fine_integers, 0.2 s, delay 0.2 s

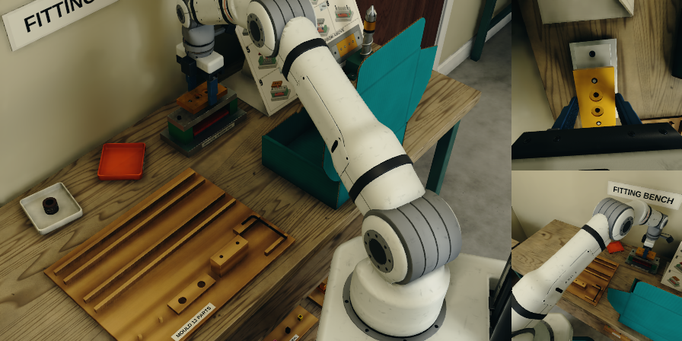R 545 -522 959, 0 0 -100, -87 50 0, 58. Base. Camera 137 646 1913, 17 -69 -70, -97 -23 0
54479,-52192,95943,15743,-27171,52,5793,0,0,0

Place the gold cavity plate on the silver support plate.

54482,-52075,95182,15743,-27174,63,4792,0,0,-5
